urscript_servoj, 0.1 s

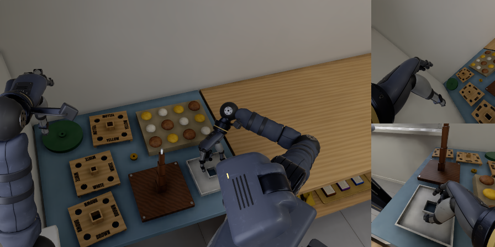R joints -3 61 -1 103 110 -89 -35, 332 -313 46, -51 29 -81, 50 86 0, 41, tips 15 8 125, 15 85 125, 6 44 74, -10 41 66, -21 39 60. L joints 108 26 -34 72 81 -99 4, 550 140 594, 24 -24 -94, -67 67 -34, 96, tips 15 12 123, 21 -106 124, 4 -106 125, -13 -107 122, -28 -104 102. Torso joints 702. Base. Camera -2 390 1199, 36 -53 -77, -78 -63 7
servoj([-0.0517, 1.0655, -0.0172, 1.8004, 1.9242, -1.5456, -0.6089]) # right
rq_move(145) # right
set_thumb([0.015, 0.008, 0.125]) # right
set_index([0.015, 0.085, 0.125]) # right
set_middle([0.006, 0.044, 0.074]) # right
set_ring([-0.010, 0.041, 0.066]) # right
set_little([-0.021, 0.039, 0.060]) # right
servoj([1.8855, 0.4545, -0.5923, 1.2503, 1.4184, -1.7255, 0.0646]) # left
rq_move(0) # left
set_thumb([0.015, 0.012, 0.123]) # left
set_index([0.021, -0.106, 0.124]) # left
set_middle([0.004, -0.106, 0.125]) # left
set_ring([-0.013, -0.107, 0.122]) # left
set_little([-0.028, -0.104, 0.102]) # left
set_torso([0.702])
set_base([0.000, 0.000, 0.0000])

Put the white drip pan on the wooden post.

servoj([-0.0504, 1.0408, -0.0436, 1.7742, 1.8955, -1.5349, -0.6386]) # right
set_middle([0.006, 0.044, 0.075]) # right
set_ring([-0.010, 0.041, 0.067]) # right
